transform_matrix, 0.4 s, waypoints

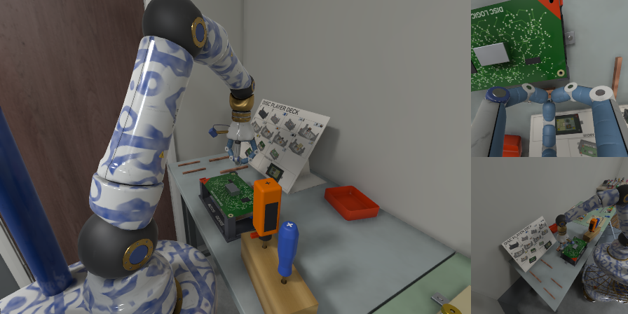R 463 201 112, -4 -1 -100, 78 62 -4, 7, tips 0 -11 131, 11 5 131, -11 5 131. Base. Camera 38 -328 437, 56 73 -40, 79 -61 0
matrix: -0.624 0.780 -0.037 0.463 0.781 0.624 -0.011 0.201 0.014 -0.036 -0.999 0.112; gripper: 0.007; thumb: 0.000 -0.011 0.131; index: 0.011 0.005 0.131; middle: -0.011 0.005 0.131
base: 0.000 0.000 0.000

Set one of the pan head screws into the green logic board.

matrix: -0.927 0.374 -0.014 0.504 0.374 0.927 -0.004 0.173 0.012 -0.009 -1.000 0.123; gripper: 0.005; index: 0.009 0.005 0.130; middle: -0.009 0.005 0.130
